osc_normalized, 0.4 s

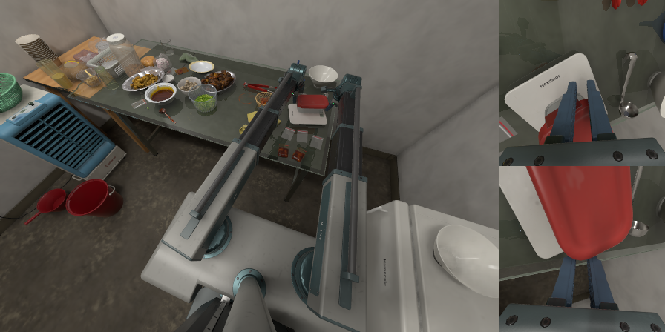R 887 -132 89, 42 7 -91, 91 -7 41, 15. L 886 58 88, 41 -9 -91, 91 2 41, 15. Camera 24 23 750, 46 17 -87, 35 -94 0

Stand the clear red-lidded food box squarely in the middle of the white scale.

[0.005, 0.029, -0.165, -0.009, -0.002, 0.008, 0.64, -0.006, 0.005, -0.170, 0.000, 0.000, 0.000, 0.64]
